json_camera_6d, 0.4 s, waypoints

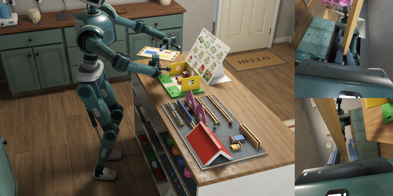R 56 -267 2187, 4 -53 85, 2 85 53, 28. L 95 -320 2263, -40 50 -77, -2 -84 -54, 8. Base. Camera 1213, -2 -84 -54
{"right": {"position": [0.056, -0.267, 2.187], "rotation": [0.999, 0.003, -0.042, 0.020, 0.849, 0.528], "gripper": 0.028}, "left": {"position": [0.095, -0.320, 2.263], "rotation": [0.915, 0.203, -0.349, -0.019, -0.842, -0.540], "gripper": 0.008}, "base": [0.000, 0.000, 0.000]}

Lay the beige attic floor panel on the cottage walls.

{"right": {"position": [0.056, -0.267, 2.187], "rotation": [0.999, 0.003, -0.041, 0.019, 0.849, 0.528], "gripper": 0.000}, "left": {"position": [0.095, -0.320, 2.262], "rotation": [0.915, 0.203, -0.349, -0.018, -0.843, -0.537], "gripper": 0.000}, "base": [0.000, 0.000, 0.000]}
